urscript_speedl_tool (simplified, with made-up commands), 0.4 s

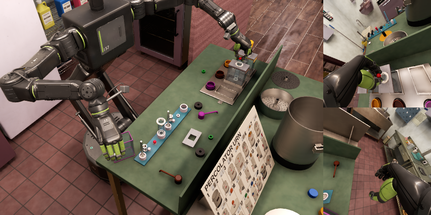R -161 801 567, 0 100 -1, 47 -1 -88, 50, tips 15 14 124, 21 79 125, 4 80 125, -12 80 122, -27 82 109. L 404 891 1198, 1 100 0, -97 1 25, 8, tips 15 -35 124, 24 -58 126, 6 -57 126, -10 -43 56, -22 -41 51. Base. Camera 1066, -1 73 69, 100 1 0

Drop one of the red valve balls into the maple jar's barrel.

right: speedl(in_tool([0.000, 0.000, 0.000, 0.00, 0.00, 0.00]), a=5)
right: rq_move(121)
right: set_thumb([0.000, 0.000, 0.000])
right: set_index([0.000, 0.000, 0.000])
right: set_middle([0.000, 0.000, 0.000])
right: set_ring([0.000, 0.000, 0.000])
right: set_little([0.000, 0.000, 0.000])
left: speedl(in_tool([0.000, -0.003, 0.008, 0.00, 0.00, 0.03]), a=5)
left: rq_move(255)
left: set_thumb([0.000, 0.000, 0.000])
left: set_index([0.000, 0.000, 0.000])
left: set_middle([0.000, 0.000, 0.000])
left: set_ring([0.000, 0.000, 0.000])
left: set_little([0.000, 0.000, 0.000])
set_base([0.000, 0.000, 0.000])
